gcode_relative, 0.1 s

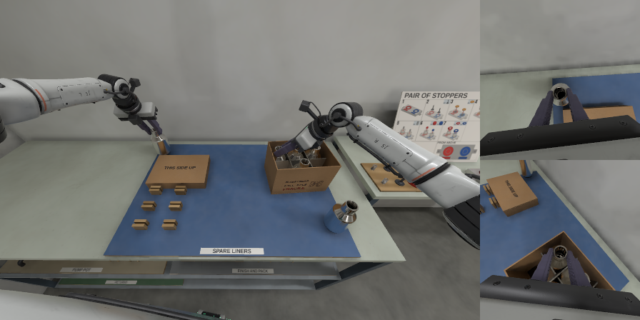R 643 -74 910, 30 49 -82, 85 -52 0, 35. L 683 483 915, 42 10 -90, 23 -97 0, 35. Base. Head 9 45. Camera 151 13 1333, 70 11 -71, 15 -99 0

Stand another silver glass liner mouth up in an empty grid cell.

T1 G91 G1 X0.0 Y0.4 Z0.0 A0.3 B0.0 C0.0 S49.8
T2 G91 G1 X-2.2 Y-10.4 Z17.9 A0.0 B0.0 C-2.0 S26.8
